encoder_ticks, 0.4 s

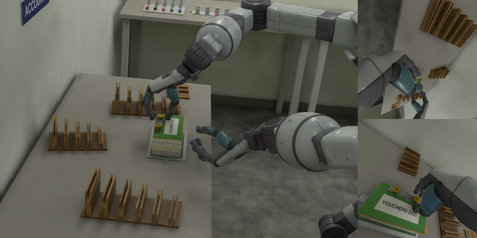R joints 116 40 -97 106 49 -73 80, 787 -94 93, -1 -1 -100, 100 -9 -1, 31, tips 19 32 152, 34 84 154, 9 84 154. L joints 127 68 -126 136 1 -37 -103, 655 165 150, 80 -59 12, -18 -5 98, 22, tips 21 -37 153, 30 -80 155, 6 -79 155. Torso joints 405. Base. Camera 710 1671 907, 1 -91 -42, -100 -5 8
3373,2502,946,3257,2603,1214,2955,31,19,32,152,34,84,154,9,84,154,3491,2827,615,3601,2055,1626,879,22,21,-37,153,30,-80,155,6,-79,155,405,0,0,2048

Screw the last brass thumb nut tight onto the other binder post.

3387,2550,931,3238,2715,1430,2620,29,21,33,153,34,84,155,9,83,154,3490,2827,615,3601,2054,1627,880,22,21,-37,153,30,-80,155,6,-79,155,405,0,0,2048
